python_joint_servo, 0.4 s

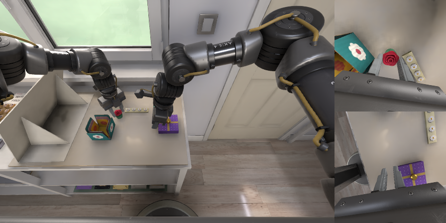R joints 102 3 -105 103 -57 6 101, 456 52 131, 0 27 -96, 100 0 0, 18. L joints 100 25 -125 84 -61 12 16, 584 257 50, 0 0 -100, 72 -70 0, 39. Torso joints 690. Base. Head 0 50. Camera 127 0 601, 64 0 -77, 0 -100 0
right.servo_j([1.785, 0.058, -1.840, 1.793, -1.001, 0.107, 1.763])
right.gripper.move(0.018)
left.servo_j([1.748, 0.434, -2.177, 1.475, -1.056, 0.208, 0.273])
left.gripper.move(0.039)
torso.move(0.690)
base.move(0.000, 0.000, 0.000)
head.move(0.002, 0.874)

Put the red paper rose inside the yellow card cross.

right.servo_j([1.783, 0.057, -1.841, 1.794, -1.001, 0.105, 1.763])
left.servo_j([1.873, 0.482, -2.160, 1.586, -1.122, 0.259, 0.311])
left.gripper.move(0.036)
torso.move(0.691)
head.move(0.000, 0.874)
